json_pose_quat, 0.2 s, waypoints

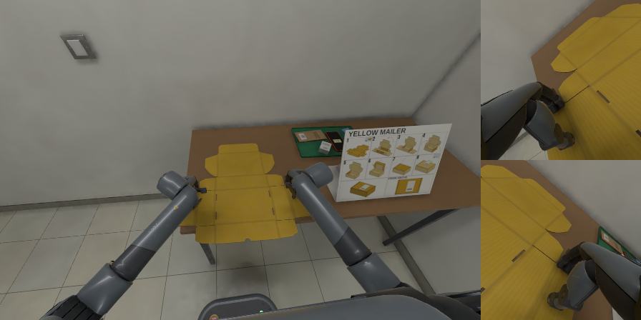R 524 -278 770, -12 1 -99, 99 -2 -12, 52, tips 17 12 123, 27 81 125, 6 82 125, -16 82 121. L 540 138 770, -13 0 -99, -99 3 12, 53, tips 17 -12 124, 27 -82 125, 6 -82 125, -16 -82 121. Base. Head -7 49. Camera 127 -9 1445, 66 -8 -75, -12 -99 0
{"right": {"position": [0.524, -0.278, 0.770], "rotation": [0.045, -0.715, -0.697, 0.039], "gripper": 0.052, "thumb": [0.017, 0.012, 0.123], "index": [0.027, 0.081, 0.125], "middle": [0.006, 0.082, 0.125], "ring": [-0.016, 0.082, 0.121]}, "left": {"position": [0.540, 0.138, 0.770], "rotation": [0.046, 0.694, -0.717, -0.043], "gripper": 0.053, "thumb": [0.017, -0.012, 0.124], "index": [0.027, -0.082, 0.125], "middle": [0.006, -0.082, 0.125], "ring": [-0.016, -0.082, 0.121]}, "base": [0.000, 0.000, 0.000], "head": [-0.120, 0.849]}

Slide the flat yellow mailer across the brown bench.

{"right": {"position": [0.478, -0.278, 0.767], "rotation": [0.052, -0.714, -0.696, 0.047], "gripper": 0.051, "index": [0.026, 0.078, 0.125], "middle": [0.006, 0.081, 0.125], "ring": [-0.016, 0.081, 0.121]}, "left": {"position": [0.495, 0.139, 0.767], "rotation": [0.052, 0.695, -0.716, -0.050], "gripper": 0.051, "index": [0.027, -0.079, 0.125], "middle": [0.006, -0.081, 0.125], "ring": [-0.016, -0.081, 0.121]}}
